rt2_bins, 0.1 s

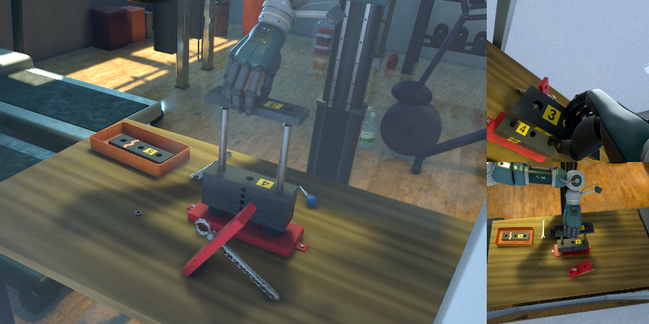R 478 -52 1090, 0 -7 -100, 100 -6 1, 49, tips 15 16 124, 21 78 125, 4 81 125, -12 82 121, -27 88 110. Base. Camera 1184 241 1395, -80 -35 -49, -44 90 7

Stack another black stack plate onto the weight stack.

0 128 128 123 128 128 128 165 128 128 128 128 128 128 128 128 128 128 128 128 128 128 128 128 128 128
